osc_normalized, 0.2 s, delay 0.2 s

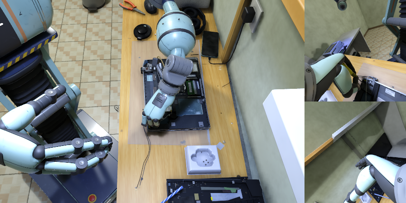R 505 -37 492, 7 94 -32, 99 -10 -8, 96, tips 15 -12 123, 21 106 124, 4 106 125, -13 107 122. L 437 206 75, -2 0 -100, -11 99 0, 0, tips 18 -34 106, 19 -55 107, 7 -43 66, -10 -41 58. Camera 707 -103 814, -36 41 -84, 74 67 1

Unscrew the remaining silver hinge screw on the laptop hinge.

[0.000, 0.000, 0.000, 0.000, 0.000, 0.000, -1.00, 0.000, 0.000, 0.000, 0.000, 0.000, 0.000, 0.000, 0.000, 0.000, 0.000, 0.000, 0.000, 0.004, 0.009, 0.004, 0.008, 0.001, 0.484, 1.00, 0.000, 0.000, 0.000, 0.000, 0.000, 0.000, 0.000, -0.003, -0.006, 0.000, 0.000, 0.000]
